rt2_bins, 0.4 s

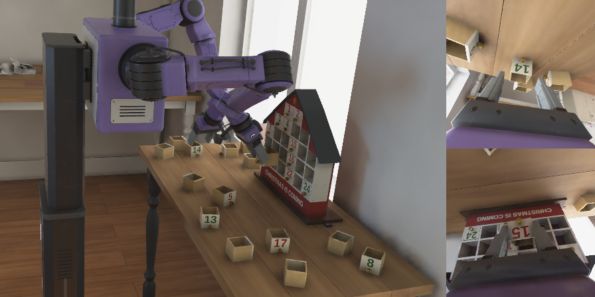R 497 13 925, 57 5 -82, -8 100 0, 49. L 419 383 853, -13 55 -82, -97 -23 -1, 66. Base. Camera -223 -1455 1505, 35 88 -33, 94 -34 9

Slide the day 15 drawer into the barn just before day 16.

0 139 130 129 128 128 123 149 128 128 128 128 128 128 75 128 128 128
